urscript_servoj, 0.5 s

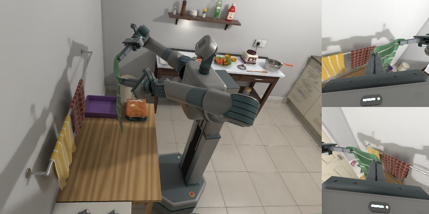R joints 87 62 -45 135 85 -59 -124, 532 -153 621, 63 69 -35, 59 -72 -36, 2. L joints 162 47 -143 135 47 -8 106, 537 87 620, 59 -72 -35, -63 -69 35, 2. Torso joints 808. Base. Camera 639 980 1238, -26 -72 -65, -96 23 13
servoj([1.5173, 1.0872, -0.7924, 2.3600, 1.4759, -1.0310, -2.1596]) # right
rq_move(251) # right
servoj([2.8277, 0.8174, -2.4956, 2.3513, 0.8177, -0.1349, 1.8516]) # left
rq_move(251) # left
set_torso([0.808])
set_base([0.000, 0.000, 0.0000])

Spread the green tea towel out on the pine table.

servoj([1.5360, 1.0811, -0.7947, 2.3487, 1.4897, -1.0399, -2.1617]) # right
rq_move(252) # right
servoj([2.8554, 0.8005, -2.5184, 2.3407, 0.8234, -0.1098, 1.8628]) # left
rq_move(252) # left
set_torso([0.785])
set_base([0.000, 0.000, 0.0003])
